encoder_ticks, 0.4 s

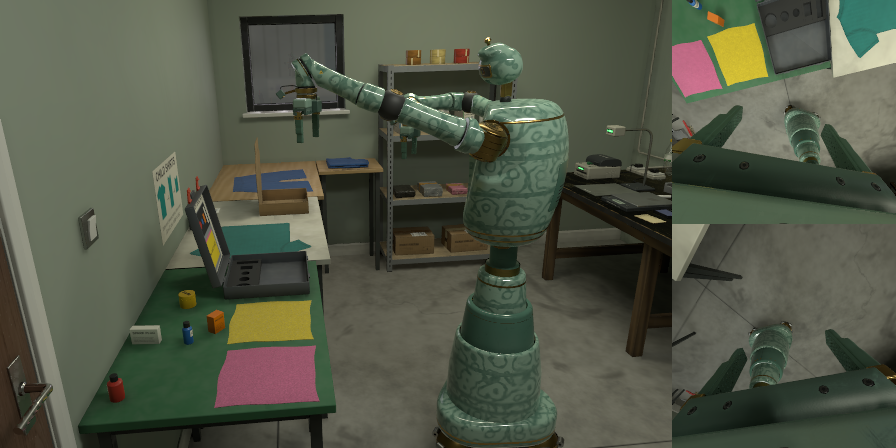R joints 107 47 -99 100 -116 110 -163, 465 -242 372, 0 0 -100, 0 -100 0, 110. L joints 116 26 -89 17 147 -150 58, 565 426 544, 0 0 -100, 11 -99 0, 110. Torso joints 443. Base. Camera -301 1849 803, 45 -83 -32, -88 -47 -3
3265,2587,927,3189,731,3295,192,110,3373,2345,1036,2243,3716,346,2708,110,443,0,0,2048

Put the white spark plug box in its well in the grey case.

3264,2584,926,3186,731,3295,192,110,3372,2318,1035,2186,3696,355,2668,110,443,49,53,2050
